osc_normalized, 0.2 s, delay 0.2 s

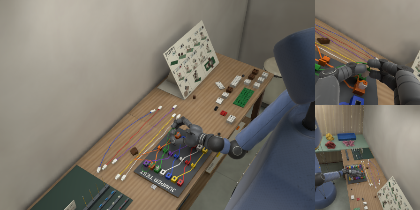R 723 -309 73, 96 6 -26, 18 -87 46, 3, tips 0 -14 158, 15 9 158, -15 14 160. Base. Camera -80 654 1445, 49 -52 -69, -73 -68 -1

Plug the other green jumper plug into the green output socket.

[0.000, 0.000, 0.000, 0.004, -0.008, 0.007, 1.00, 0.000, 0.009, -0.002, 0.000, -0.007, -0.002, 0.000, -0.006, -0.004, 0.000, 0.000, 0.000]
